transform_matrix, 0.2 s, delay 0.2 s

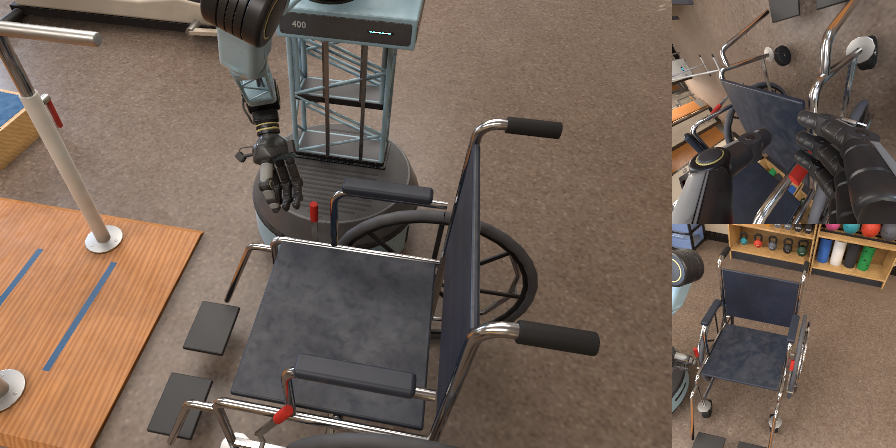R 474 -45 584, 66 31 -68, -75 19 -64, 32, tips 0 -28 176, 30 26 178, 0 27 178, -30 27 178. Camera 1340 286 1523, -65 -14 -74, -21 98 0
matrix: 0.066 -0.748 0.661 0.474 -0.931 0.192 0.310 -0.045 -0.359 -0.636 -0.683 0.584; gripper: 0.032; thumb: 0.000 -0.028 0.176; index: 0.030 0.026 0.178; middle: 0.000 0.027 0.178; ring: -0.030 0.027 0.178

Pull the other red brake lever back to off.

matrix: 0.067 -0.749 0.659 0.477 -0.930 0.192 0.313 -0.036 -0.362 -0.634 -0.683 0.585; gripper: 0.031; middle: 0.000 0.026 0.178
